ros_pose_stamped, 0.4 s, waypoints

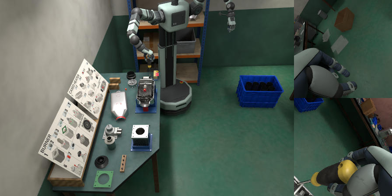R 518 -460 1130, 8 -5 -100, 42 91 -1, 22, tips 12 20 104, 20 58 106, 5 52 104, -8 36 47. L 453 329 1152, -1 1 -100, -95 30 1, 5, tips 13 -26 104, 13 -52 106, 5 -36 63, -9 -34 56. Base. Camera 1854 -951 2060, -70 23 -68, 38 92 -7
right_pose: {position: {x: 0.5178, y: -0.4600, z: 1.1304}, orientation: {x: 0.215, y: 0.976, z: -0.014, w: 0.044}}
right_gripper: {position: 0.0223}
right_thumb: {thumb_x: 0.0123, thumb_y: 0.0203, thumb_z: 0.1040}
right_index: {index_x: 0.0203, index_y: 0.0582, index_z: 0.1058}
right_middle: {middle_x: 0.0055, middle_y: 0.0522, middle_z: 0.1039}
right_ring: {ring_x: -0.0085, ring_y: 0.0364, ring_z: 0.0468}
left_pose: {position: {x: 0.4533, y: 0.3290, z: 1.1516}, orientation: {x: -0.590, y: 0.807, z: 0.008, w: 0.001}}
left_gripper: {position: 0.0051}
left_thumb: {thumb_x: 0.0129, thumb_y: -0.0264, thumb_z: 0.1043}
left_index: {index_x: 0.0131, index_y: -0.0519, index_z: 0.1057}
left_middle: {middle_x: 0.0055, middle_y: -0.0364, middle_z: 0.0627}
left_ring: {ring_x: -0.0085, ring_y: -0.0340, ring_z: 0.0555}
base: {forward: 0.0000, left: 0.0000, turn_left: 0.000}

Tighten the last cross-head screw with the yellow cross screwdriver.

right_pose: {position: {x: 0.5184, y: -0.4610, z: 1.1202}, orientation: {x: 0.215, y: 0.975, z: -0.008, w: 0.051}}
right_gripper: {position: 0.0071}
right_thumb: {thumb_x: 0.0143, thumb_y: 0.0408, thumb_z: 0.0975}
right_index: {index_x: 0.0176, index_y: 0.0415, index_z: 0.1005}
right_middle: {middle_x: 0.0052, middle_y: 0.0480, middle_z: 0.1023}
right_ring: {ring_x: -0.0084, ring_y: 0.0364, ring_z: 0.0468}
left_pose: {position: {x: 0.4539, y: 0.3289, z: 1.1513}, orientation: {x: -0.590, y: 0.807, z: 0.008, w: 0.001}}
left_gripper: {position: 0.0053}
left_thumb: {thumb_x: 0.0128, thumb_y: -0.0256, thumb_z: 0.1049}
left_index: {index_x: 0.0128, index_y: -0.0521, index_z: 0.1054}
left_middle: {middle_x: 0.0054, middle_y: -0.0367, middle_z: 0.0629}
left_ring: {ring_x: -0.0085, ring_y: -0.0340, ring_z: 0.0556}
base: {forward: 0.0001, left: 0.0001, turn_left: 0.000}
